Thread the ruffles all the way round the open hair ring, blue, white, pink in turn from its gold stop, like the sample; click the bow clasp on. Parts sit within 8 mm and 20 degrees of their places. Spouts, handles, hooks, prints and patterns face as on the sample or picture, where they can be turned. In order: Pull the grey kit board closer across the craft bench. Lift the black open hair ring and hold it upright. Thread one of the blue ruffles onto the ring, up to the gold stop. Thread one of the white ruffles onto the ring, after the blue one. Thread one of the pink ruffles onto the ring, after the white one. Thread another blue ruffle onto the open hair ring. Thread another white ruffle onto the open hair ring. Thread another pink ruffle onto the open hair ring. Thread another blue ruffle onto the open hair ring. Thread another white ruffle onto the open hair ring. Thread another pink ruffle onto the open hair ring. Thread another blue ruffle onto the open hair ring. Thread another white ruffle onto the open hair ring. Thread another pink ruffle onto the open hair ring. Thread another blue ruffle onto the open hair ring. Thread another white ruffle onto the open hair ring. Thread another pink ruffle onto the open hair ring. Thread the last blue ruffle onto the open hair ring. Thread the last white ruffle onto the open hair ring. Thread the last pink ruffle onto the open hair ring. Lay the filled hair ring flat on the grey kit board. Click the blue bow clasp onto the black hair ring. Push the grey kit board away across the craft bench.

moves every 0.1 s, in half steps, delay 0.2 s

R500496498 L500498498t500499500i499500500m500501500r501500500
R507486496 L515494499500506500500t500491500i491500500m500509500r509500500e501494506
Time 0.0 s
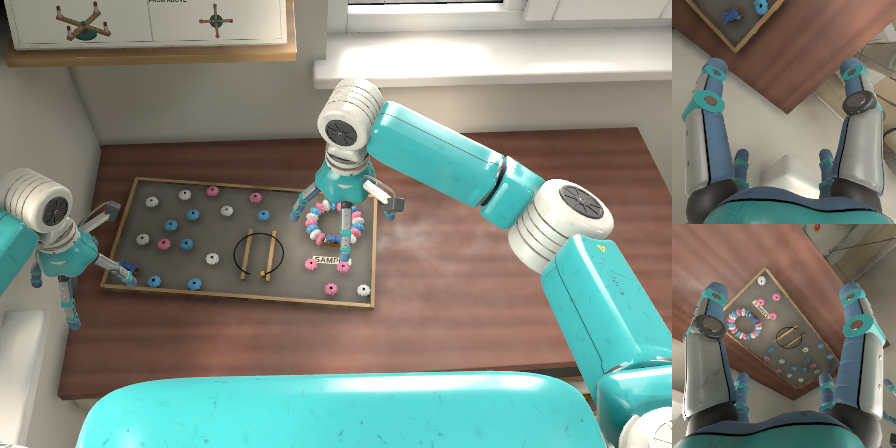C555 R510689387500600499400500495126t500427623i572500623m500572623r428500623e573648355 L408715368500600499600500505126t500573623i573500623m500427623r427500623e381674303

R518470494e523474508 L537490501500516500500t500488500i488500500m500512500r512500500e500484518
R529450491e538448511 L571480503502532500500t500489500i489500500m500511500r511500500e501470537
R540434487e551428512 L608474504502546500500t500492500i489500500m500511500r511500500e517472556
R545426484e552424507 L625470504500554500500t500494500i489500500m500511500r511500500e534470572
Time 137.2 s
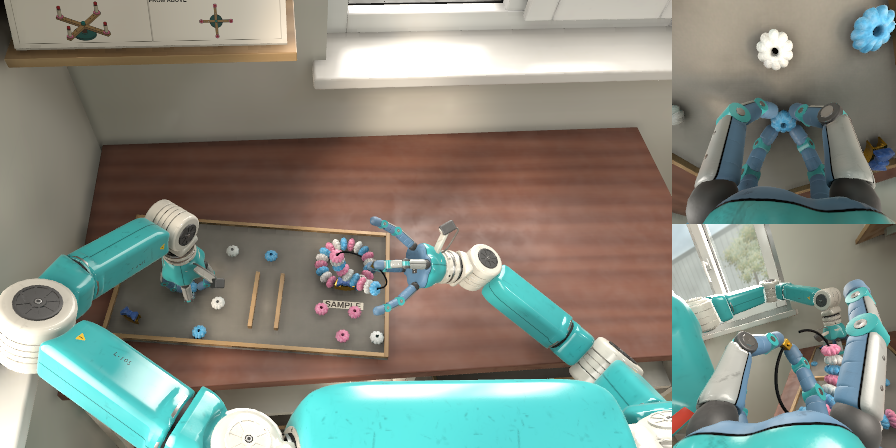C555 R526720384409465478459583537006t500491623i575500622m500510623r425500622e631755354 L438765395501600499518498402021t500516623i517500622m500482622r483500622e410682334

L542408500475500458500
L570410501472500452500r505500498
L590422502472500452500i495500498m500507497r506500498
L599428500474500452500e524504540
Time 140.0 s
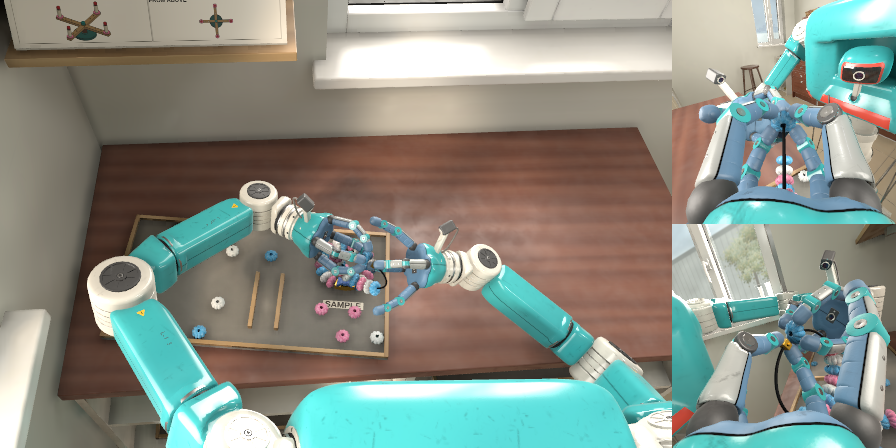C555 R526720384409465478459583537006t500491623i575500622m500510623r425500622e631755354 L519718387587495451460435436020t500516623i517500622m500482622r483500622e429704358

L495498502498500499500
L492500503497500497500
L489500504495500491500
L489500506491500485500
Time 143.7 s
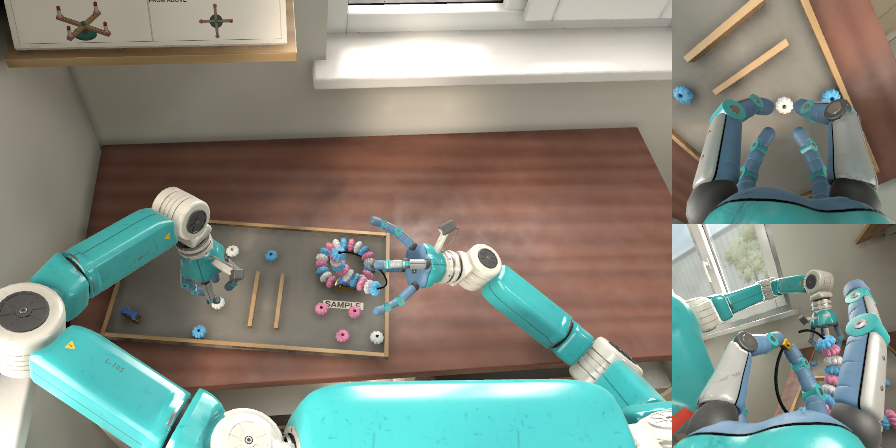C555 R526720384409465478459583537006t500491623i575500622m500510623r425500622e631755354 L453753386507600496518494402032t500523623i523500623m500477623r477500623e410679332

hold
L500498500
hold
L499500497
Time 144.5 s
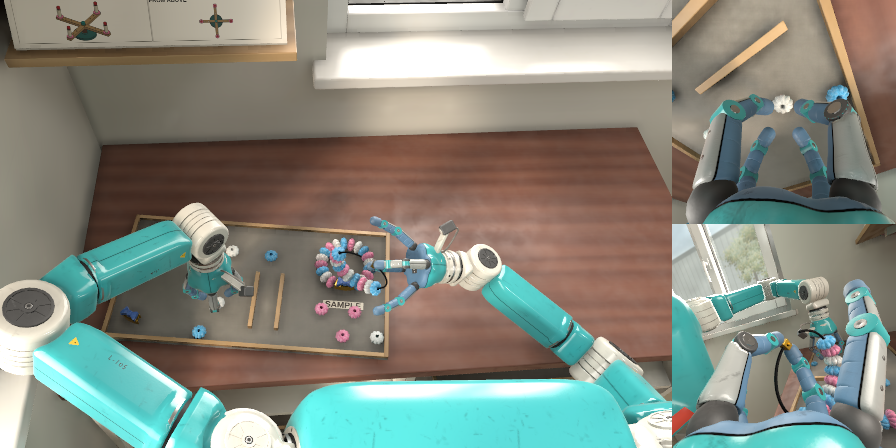C555 R526720384409465478459583537006t500491623i575500622m500510623r425500622e631755354 L453757387499600500518500402032t500523623i523500623m500477623r477500623e410680333

L501530498e503506508
L501524498t500496500i497500500m500503500r503500500
L498514499i496500500m500504500
Lt500496500r504500500
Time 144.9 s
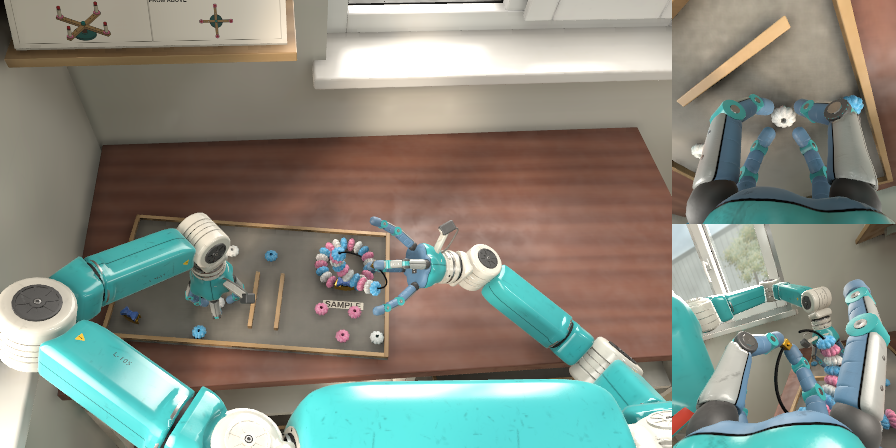C555 R526720384409465478459583537006t500491623i575500622m500510623r425500622e631755354 L453765387499600500518500402031t500522623i522500623m500478623r478500623e411683335

L498502499t500495500i496500500m500504500r504500500
L500502500502500501500i496500500m500504500
Lt500498499i498500499m500502499
L499500502501500498500t500495497i493500497m500507497r507500497
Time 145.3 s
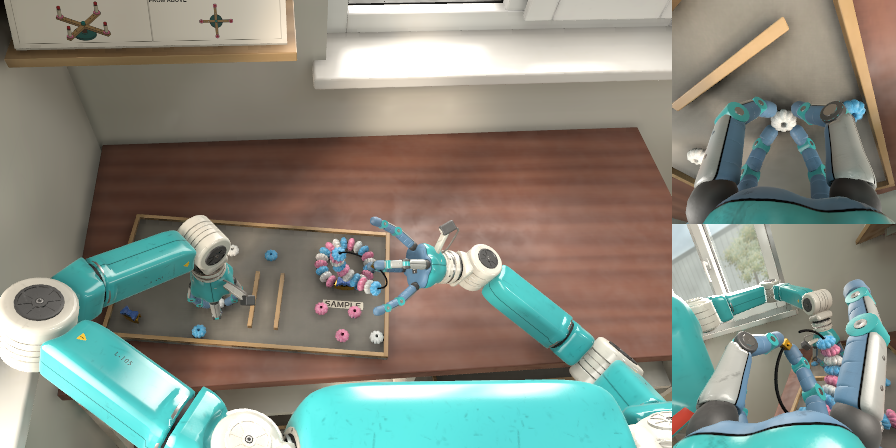C555 R526720384409465478459583537006t500491623i575500622m500510623r425500622e631755354 L453765387499600500518500402023t500519623i518500623m500482623r482500623e411683335

L497482501495500491500
L500456500489500482500t500495498
L518422504481498465500t500496499
L540402508474498451500
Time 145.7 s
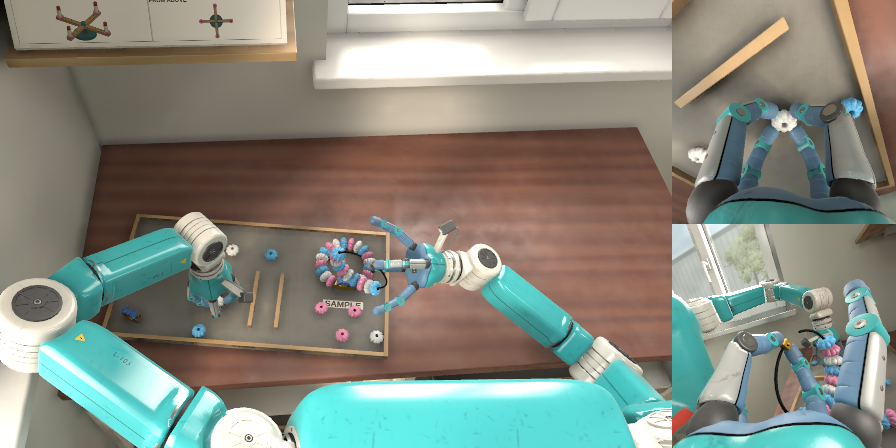C555 R526720384409465478459583537006t500491623i575500622m500510623r425500622e631755354 L453762387506600496518495402021t500517622i517500622m500483622r483500622e410682334

L565400512470500446500
L584410513468500445500
L593414512468500445500
L592416512468498445500e526514543
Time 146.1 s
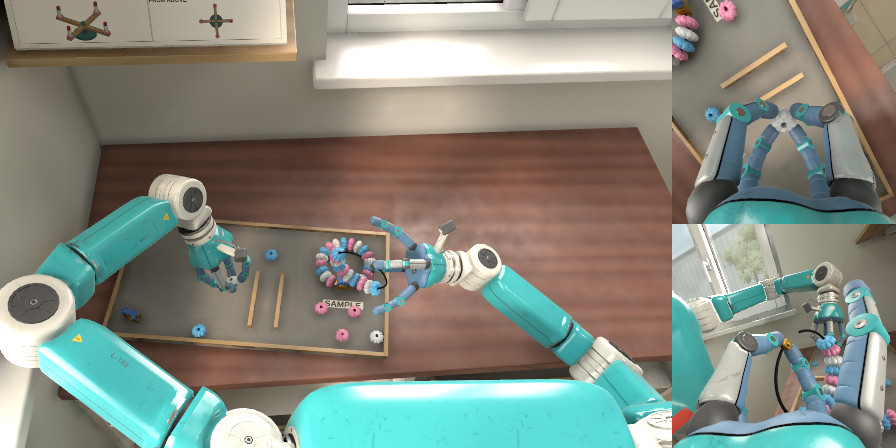C555 R526720384409465478459583537006t500491623i575500622m500510623r425500622e631755354 L466741389542587476512468406021t500517623i517500622m500483622r483500622e413682338

L593418514469498444500e530516545
L593418514471498445500
L594420511470498446500
L596422507468498445500
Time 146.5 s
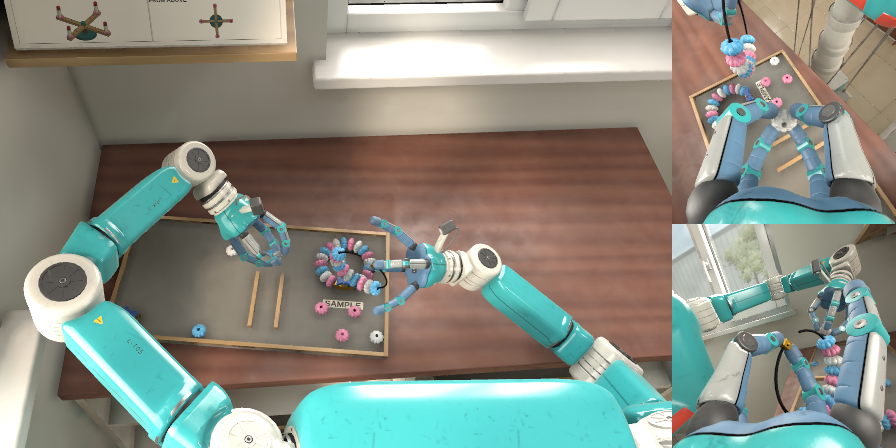C555 R526720384409465478459583537006t500491623i575500622m500510623r425500622e631755354 L487723392573556460495446416021t500517623i517500622m500483622r483500622e419685348

L602442490467500443500
L606466472469498444500e520560523
L589494464474498452500e516560514
L568516468480498467500
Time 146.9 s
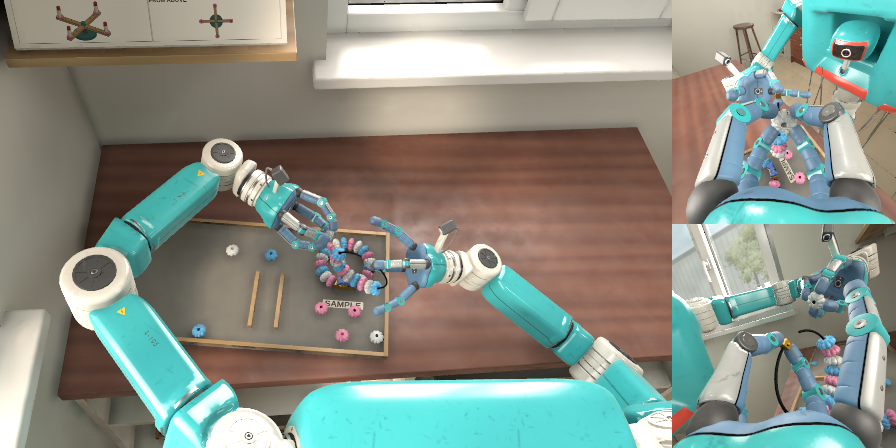C555 R526720384409465478459583537006t500491623i575500622m500510623r425500622e631755354 L506711392586517452473435429021t500517623i517500622m500483622r483500622e424693354

L541528479491498482500
L518532489496500494500
L507518494
hold
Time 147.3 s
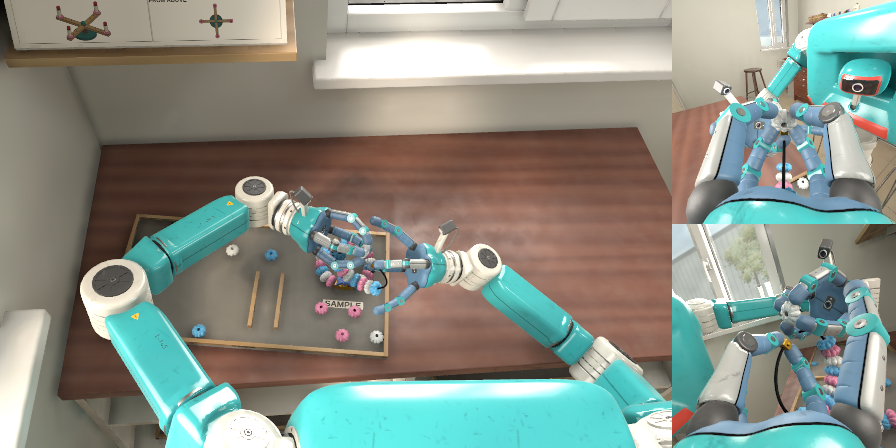C555 R526720384409465478459583537006t500491623i575500622m500510623r425500622e631755354 L519715386588492453460434437021t500517623i517500622m500483622r483500622e427706356

hold
hold
L500506500502500501500
L502512501503500503500
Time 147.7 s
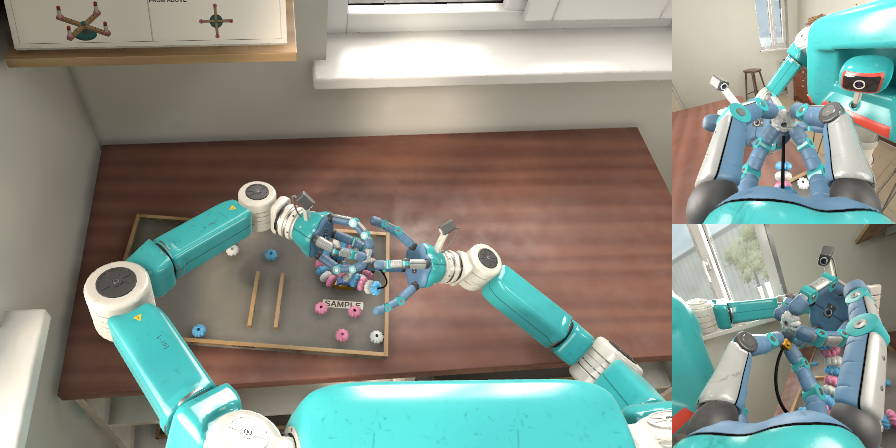C555 R526720384409465478459583537006t500491623i575500622m500510623r425500622e631755354 L520715386588492452460433437021t500517623i517500622m500483622r483500622e428706356

L500512500502500505500
L500508500502498505500
L498504499i494499497r505499498
L496502498502500501500
